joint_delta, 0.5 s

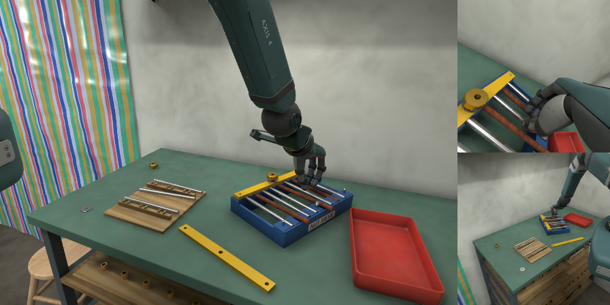R joints 47 65 86 -15 2, 530 -473 72, 10 -8 -99, 67 -74 12, 10, tips 15 35 124, 24 60 126, 7 60 125. Torso joints 765. Base. Camera -112 -331 393, 93 8 -36, 9 -100 0

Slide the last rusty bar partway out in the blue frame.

R499531411556508499t499500500i500499500m500499500 B500500500
